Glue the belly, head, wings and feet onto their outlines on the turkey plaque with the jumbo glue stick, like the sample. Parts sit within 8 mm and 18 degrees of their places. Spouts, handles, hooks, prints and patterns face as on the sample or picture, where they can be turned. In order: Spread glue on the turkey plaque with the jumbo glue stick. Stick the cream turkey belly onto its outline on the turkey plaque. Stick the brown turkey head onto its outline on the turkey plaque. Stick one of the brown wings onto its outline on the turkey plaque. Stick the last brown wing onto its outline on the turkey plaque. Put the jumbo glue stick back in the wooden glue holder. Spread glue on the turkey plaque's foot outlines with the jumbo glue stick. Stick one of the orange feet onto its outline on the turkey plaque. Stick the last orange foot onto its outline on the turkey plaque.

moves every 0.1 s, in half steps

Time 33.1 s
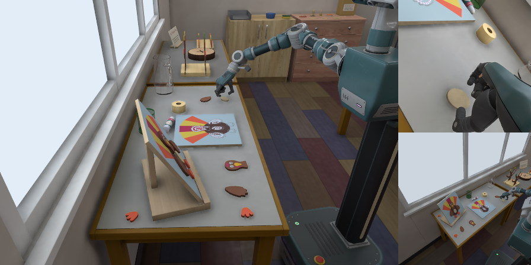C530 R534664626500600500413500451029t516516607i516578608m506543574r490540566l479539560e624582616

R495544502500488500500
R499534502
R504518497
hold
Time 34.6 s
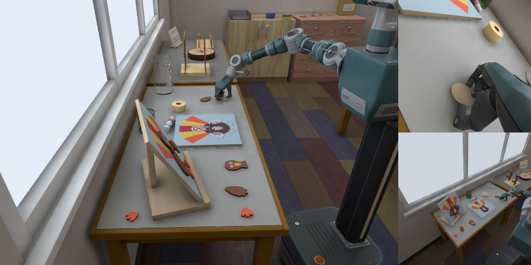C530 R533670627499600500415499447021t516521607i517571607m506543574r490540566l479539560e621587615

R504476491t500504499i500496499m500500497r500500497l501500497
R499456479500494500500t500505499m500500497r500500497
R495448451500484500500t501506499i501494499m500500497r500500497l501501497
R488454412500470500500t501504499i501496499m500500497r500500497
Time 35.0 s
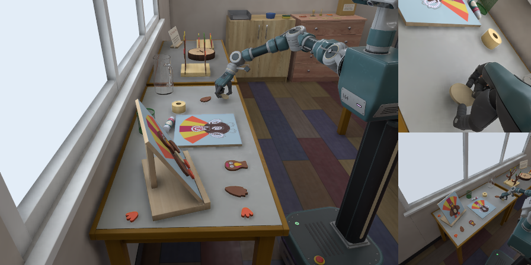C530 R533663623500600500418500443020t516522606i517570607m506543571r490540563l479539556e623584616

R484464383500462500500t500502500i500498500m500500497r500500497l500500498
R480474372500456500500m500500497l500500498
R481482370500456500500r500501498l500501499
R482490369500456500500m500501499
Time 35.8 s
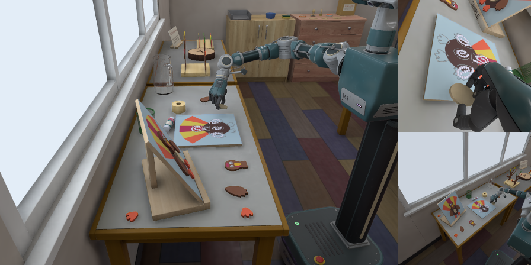C530 R526657576500600500461500408020t516522607i517571608m506544567r490541559l479541554e609596611

R482502369498456499500
R481504370497456501500
R485510386500460500500
R491516413500470500500
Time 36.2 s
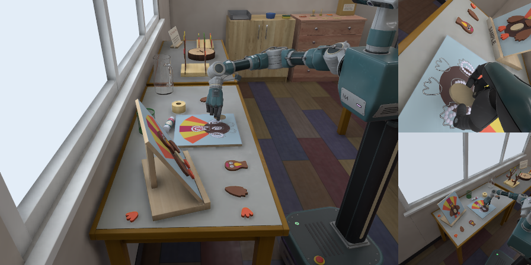C530 R521658547500600500494500400020t516522607i517571608m506544567r490541559l479541554e594605601

R494516448500482500500t501503499i501497499e466516470
R499508479r499500500
Rt500502499
Ri500497499
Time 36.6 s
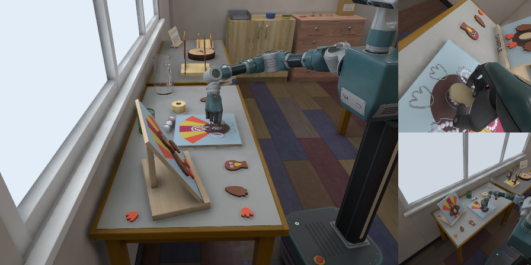C530 R520660540500600500502500400020t517522607i517571608m506544567r490541559l479541554e590607597

R503500499
hold
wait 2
R504500497
hold
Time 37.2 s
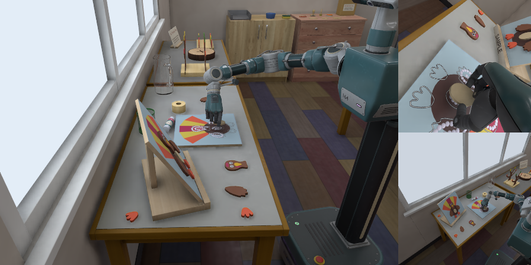C530 R520660540500600500502500400020t517522606i517571608m506544567r490541559l479541554e590607597

hold
hold
R496516500
R491530500500498500500
R494536499
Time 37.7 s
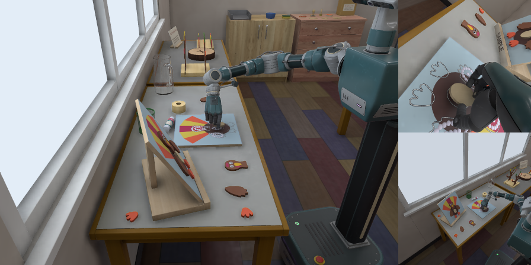C530 R520662541500600500502500400020t517522606i517571608m506544567r490541559l479541554e589609596

R498524499
R503514499
hold
R503502499t500501500i500499500
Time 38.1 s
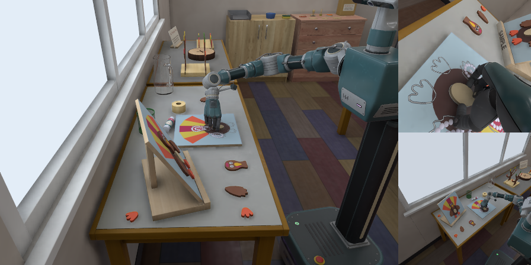C530 R519666541500600499502499400020t517522606i517571607m506544567r490541559l479541554e589610595

Rt500499500i500501500
R503498499t500498500
R503492499t500497500i500502501
R503480499t500497501i500503501
R503466495i499503500
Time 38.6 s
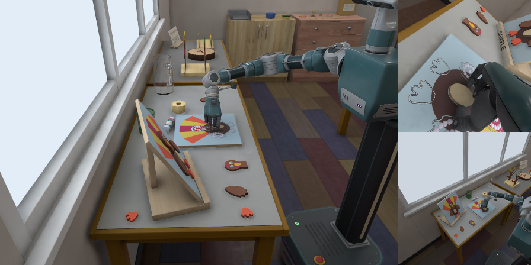C530 R519664541501600500502500400025t517519607i517574608m506544567r490541559l479541554e589610596

R505462476t498493505i498508504m500500503r500500502l500500502
R510466449t498489511i498512512m500499505r500499505l500498503
R517472410500498500500m500499505
R522478379m500500504r500499503l501499503e468502471
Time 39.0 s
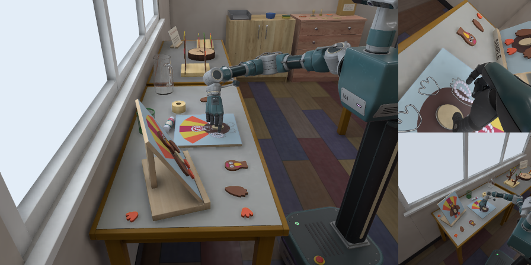C530 R521658528501600500503500400042t515508617i514586619m506543572r490540564l478539557e587609594

R526484361499496502500r500500502e459510457
R525486359t500499501m500500502r500500502e456514449
R527490359500498500500l500500501e454518439
R526494361500498500500l500500501e451516431
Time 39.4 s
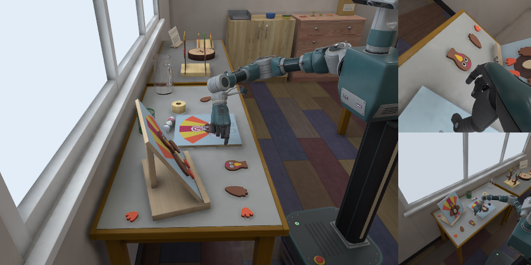C530 R526656500501600500505500400043t515507619i515586620m506543574r490540566l479539559e578611584

R524498360e453520423
R523504367499498502500e457518421
R519512393499498502500
R516520427
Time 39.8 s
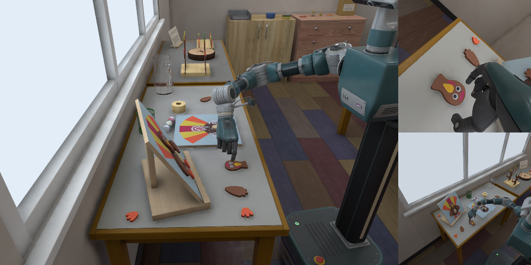C530 R529657478500600500507500400043t515507619i515586620m506543574r490540566l479539559e569614569

R511518465
hold
hold
hold
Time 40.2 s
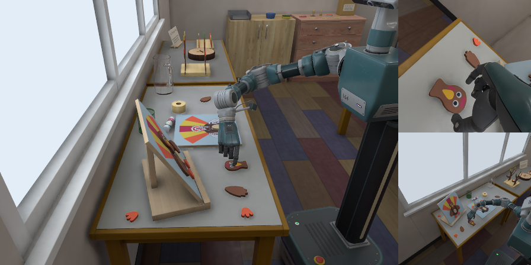C530 R530659473500600500506500400043t515507619i515586620m506543574r490540566l479539559e569616566

R501498498
R502508496
R503528495
R504540493
R503540495
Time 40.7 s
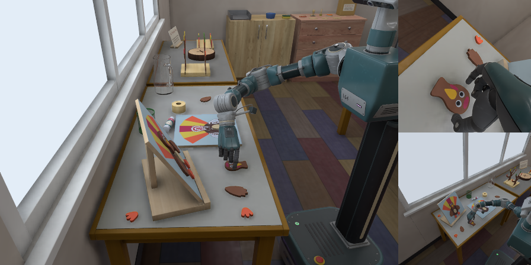C530 R530663473500600500507500400043t515507619i515586620m506543574r490540566l479539559e569618565

R502526496
R503512499
R502506501
hold
Rt500501500i501500500
Rt500503497i501497496
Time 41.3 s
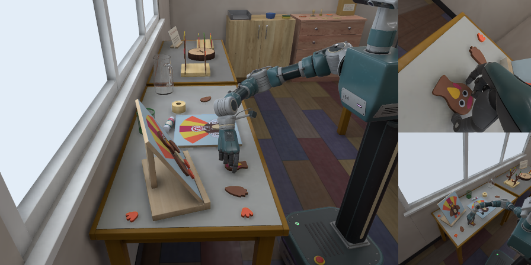C530 R530667472500600500507500400043t515507618i515587620m506543574r490540566l479539559e570619565

Rt500505493i500495493
Rt500505492i500495492
Rt500504493i500496493
R504498497t500501502i500499501
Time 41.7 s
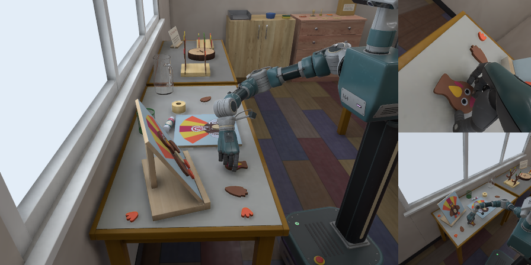C530 R530668472500600500507500400036t515512610i515582611m506543574r490540566l479539559e570620565

Rt500503504i500496503m500500498r500500498l500500499
Rt500507503i501492502m500500497r500500497l501500497
R501490498m500500497
R500480500t500508498i501492498m500500497r500500497l501501497
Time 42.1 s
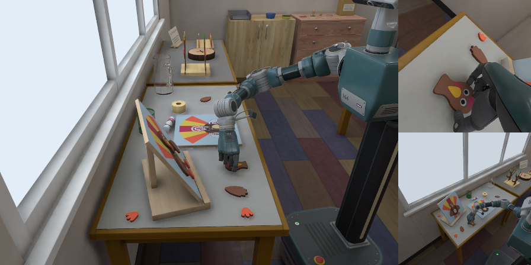C530 R530668472500600500507500400035t515512614i515581614m506543572r490540564l479539557e570620565

R496464509t501508498i501493498m500500497r500500497
R489452526t501506498i501494498m500500497l500500498
R471450559t500504499i500496499m500500497r500500497l500500498
R455458592500502500500m500500497r500501498l500501498e510468547
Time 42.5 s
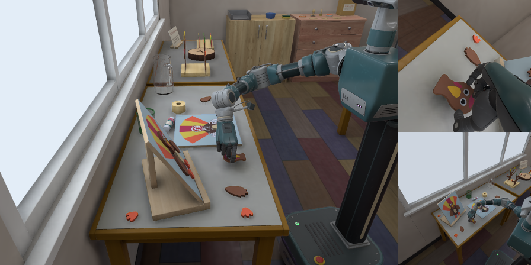C530 R527659478500600499507500400034t515513613i515581613m506544568r490540560l479540554e570616568

R444472613
R442480618
R443488617501502498500
R443492617i501496500m500501501r500501500l500500501
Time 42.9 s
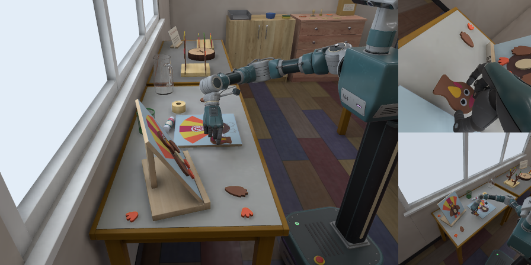C530 R517655498500600499505499400035t515512613i515581613m506543566r490541559l479541553e573611578

R442496618503502499500
R442500618502502501500e503482513
R442504618502504501500
R446506614
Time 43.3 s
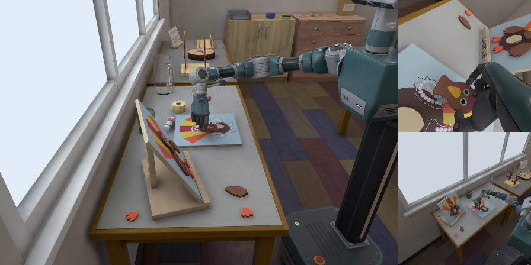C530 R503654526500600499503499400035t515512613i515581614m506544567r490542559l478541554e574608581

R459514589
R470518561
R486514529
hold
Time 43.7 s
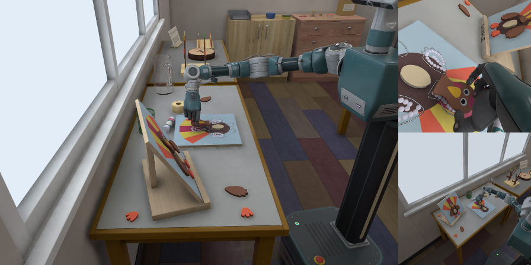C530 R496658540500600499503499400035t515513613i515581614m506544567r490542559l478541554e572608578

hold
hold
hold
R501518498500506500500
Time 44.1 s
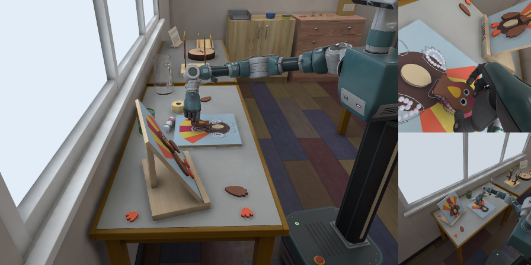C530 R496658540500600500503500400035t515513613i515581614m506544567r490542559l478541554e572608578

R502536496500510500500
R502542496500508500500
R502528496
hold
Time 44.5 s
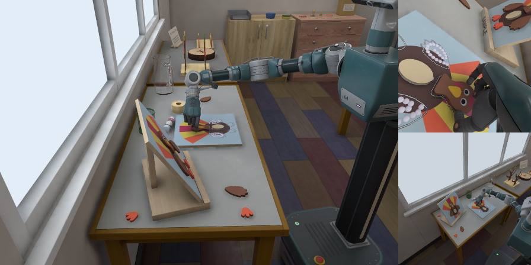C530 R496664540500600499498499400035t515512613i515581613m506544567r490542559l478541554e573611577

hold
R503502499t501504500i500496499
R503498499t500501500i500499500
R503494499t500499501i500500501
R503488499t500499502i500501503
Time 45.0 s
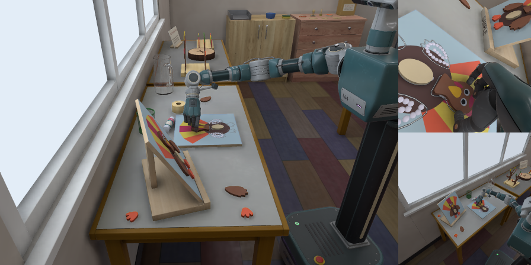C530 R496664540500600500498500400037t515511613i515582614m506544567r490542559l478541554e573611577

R503474499t500499503i500502504
R504464495t500501499i500501499m500499508r500499507l501498506
R511464477500502500500t500502498i500499499m500499507e502484510
R520472450500504500500t500505498i500495499m500500504r500499504l500499503
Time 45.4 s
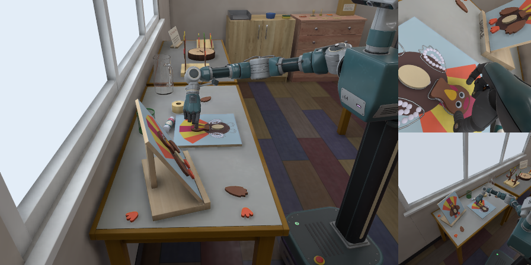C530 R497659538500600500498500400036t515512613i515583615m506543573r490540565l479539559e573609579

R532482413500508500500t500502497i500498497m500500501r500500502l500500501
R540488386500510500500t500501500i500498499r499500500
R548492370500510500500t500499498i500501497m500500501r500500501
R549494368499510502500t501500500i500500499e493506488
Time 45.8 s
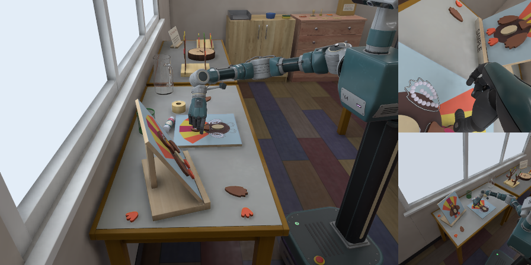C530 R504656518500600500492500400033t515514612i515580613m506543574r490540566l479539560e574610580

R549496368499510502500t501503499i501497499m500500499r500500498l500501498e486506478
R547498369500512500500t500499500i500500499m500500501r500500499l501500500
R547498369500512500500t500502499i500498499m500500499r500500499l500500499
R547500369500512500500t500498498i500502498m500500501r500500501l500500501
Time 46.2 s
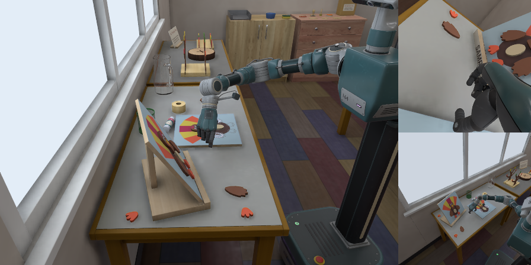C530 R512656495500600500485500401031t515515611i516579611m506543574r490540565l479539559e571612573

R548500370499510502500t500501500i500499500m500500499
R548502370499510502500t500498499i500502499m500500501r500500501e471508432
R548504370497510501500e472506426
R547504369498512499500t500499499
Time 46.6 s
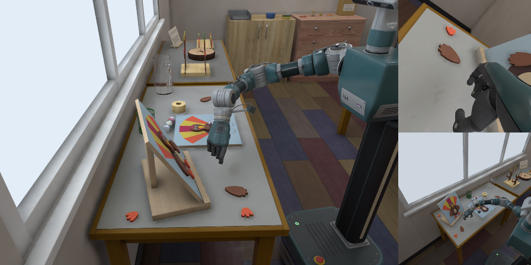C530 R522656465500600500477500403033t515514609i515580610m506543574r490540566l478539559e565613560

R547508369500512500500
R546512375500510500500
R538518400499508502500
R527522431499506502500
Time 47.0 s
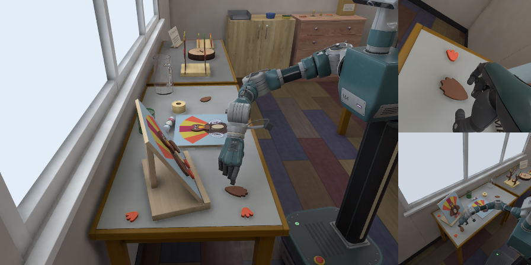C530 R530659441500600500470500404033t515514609i515580610m506543575r490540566l478539559e562616542

R514516467
R506506487
hold
hold
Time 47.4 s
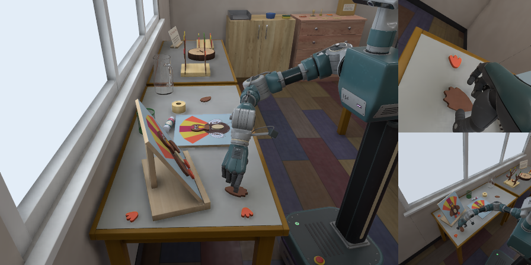C530 R532661437500600500469500405033t515514609i515580610m506543575r490540566l478539559e562618538

R505518498500504500500
R511534496500506500500
R511540496
R505532498500502500500t501503498i501497498
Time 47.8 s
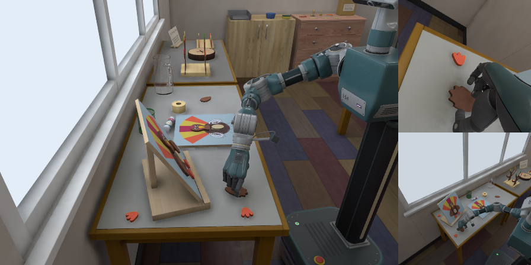C530 R533666436500600500467500406033t515514609i515580610m506543575r490540566l478539559e563620538

R501522498t501505497i501495498
R503514499i501495499
Rt500504499i500496500
Rt500501500i500499500
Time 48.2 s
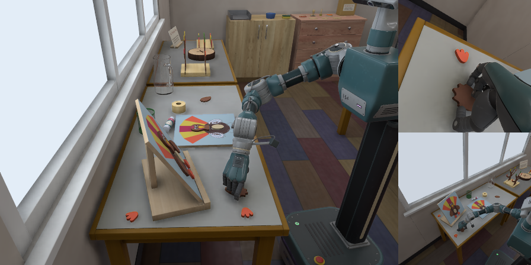C530 R533670436500600500466500406027t516518606i516576608m506543575r490540566l478539559e564622538

Rt500503500i500496499m500500498r500500499l501500499
R501500498t501506499i501494498m500500497r500500497l501500497
R501492498m500500497
R502482501t501507499i501493498m500500497r500500497l501500497
R499464511m500500497r500500497e491478513
